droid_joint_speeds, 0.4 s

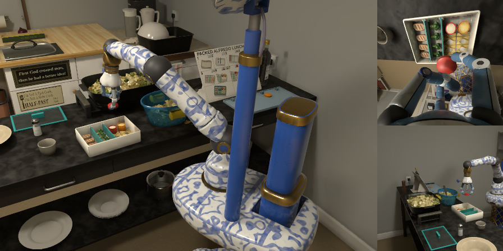R joints -20 44 -46 63 38 79 125, 647 -9 1026, 12 9 -99, -83 -54 -15, 47, tips 0 29 102, 29 17 146, -27 16 146. Torso joints 496. Base. Camera -388 914 1690, 48 -72 -50, -83 -56 2

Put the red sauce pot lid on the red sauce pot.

[0.23, 0.37, 0.11, -0.20, 0.17, -0.21, 0.11, 0.78, 0.000, 0.000, 0.000, 0.000, 0.000, 0.000, 0.000, 0.000, 0.000, 0.000, 0.000, 0.000, 0.000]
